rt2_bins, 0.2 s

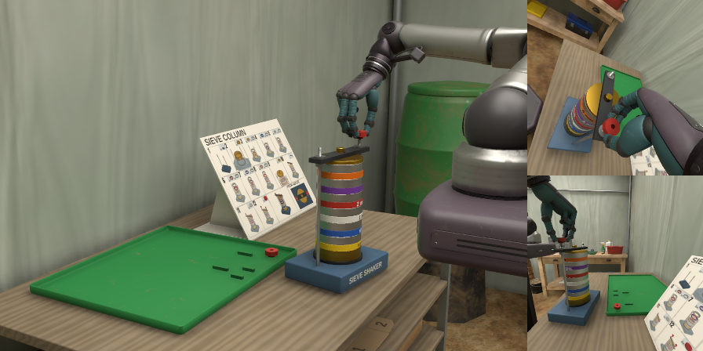R 413 -292 321, -1 3 -100, 44 90 2, 23, tips 15 25 124, 24 63 125, 6 63 125, -10 43 56, -22 41 51. Base. Camera -113 1058 551, 48 -84 -23, -87 -50 0

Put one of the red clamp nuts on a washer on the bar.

0 127 128 125 128 128 128 233 128 128 128 128 128 128 128 128 128 128 128 128 128 128 128 128 128 128
